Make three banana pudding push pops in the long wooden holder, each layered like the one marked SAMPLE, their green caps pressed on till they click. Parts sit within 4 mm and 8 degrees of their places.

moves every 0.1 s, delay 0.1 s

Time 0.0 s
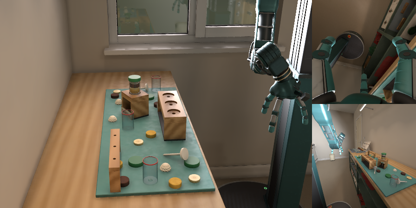C524 R610641531500600500401500512148t500416653i573542653m427542653e607606593

hold
R498499500498501500500t500506500i495497500m505497500
R495497499495503501500t500512500i490494500m510494500
R488493497493507502500t500511500i490494500m510494500
R479490495492512502500t500509500i491495500m509495500
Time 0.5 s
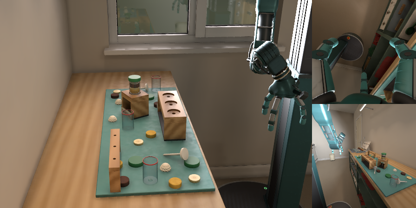C524 R607640530498600494401499517130t500427653i563537653m437537653e607608595

R470488494493517502500t500506500i491495500m509495500
R464487494494521503500t500505500i491495500m509495500
R462486494496522503500t500505500i491495500m509495500
R461486495497522502500t500507500i491495500m509495500
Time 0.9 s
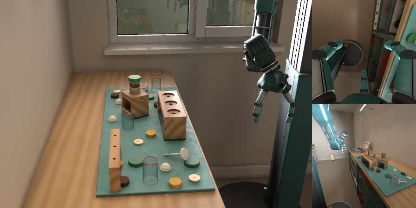C524 R593635528492599487410499543109t500434653i553531653m447531653e603608597

R461486496497522502500t500508500i490494500m510494500
R461486498497522501500t500508500i490494500m510494500
R461486500497522501500t500508500i490494500m510494500
R461486501497523501500t500508500i490494500m510494500
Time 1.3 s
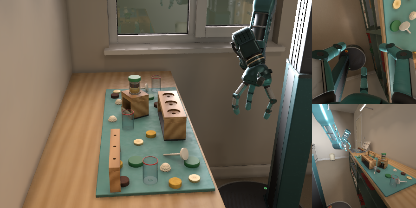C524 R577629527487598487428500569084t500444653i541524653m459524653e598607597

R461486502497523500500t500508500i495497500m505497500
R461486504497522500500t500509500i495497500m505497500
R460485505496522500500t500512500
R460485506496522500500t500504499i493496498m507496498
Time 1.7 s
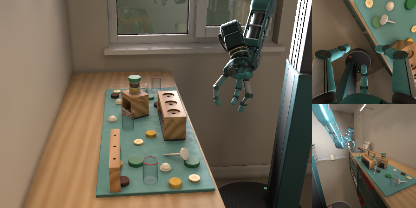C524 R560623528483598487454504589066t500456653i535520653m465520653e592605597

R461485507496522499500t500516496i478488492m522488492
R461485508496522499500t500503500i501500500m499500500
R461484509495522499500t500511498i493496498m507496498
R462484511495522499500t500496501i511506503m489506503
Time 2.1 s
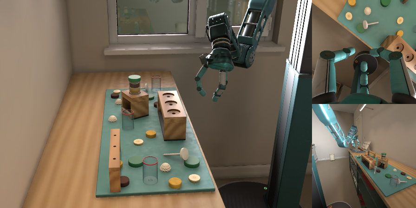C524 R544617532481597487485510598047t500465651i526515651m474515651e586602597

R461483512495521499500i507504502m493504502
R461484513495521499500
R461484514494522499500t500498501
R462483515493521499500
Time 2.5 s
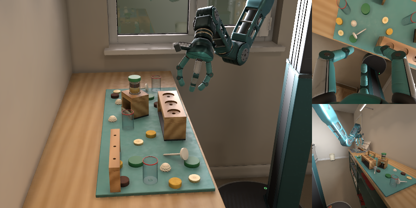C524 R528610537479597486516518597059t500462652i532519653m468519653e579600598

R462483517493521499500
R462482518493520499500
R464484518494519499500
R467485517494518499500
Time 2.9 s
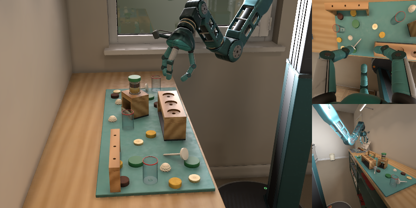C524 R512603544476595482543527586059t500462652i533519653m467519653e572596600

R472488516495516499500
R476490514496513499500
R482494511497510499500
R487498509498507499500
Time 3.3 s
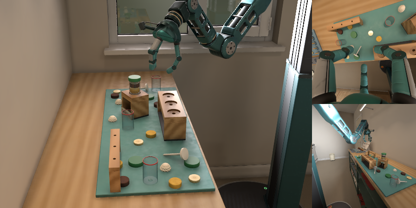C524 R502599551474595481560531574059t500462652i533519653m467519653e567594602

R492500505500504499500
R497500502500502499500
hold
hold
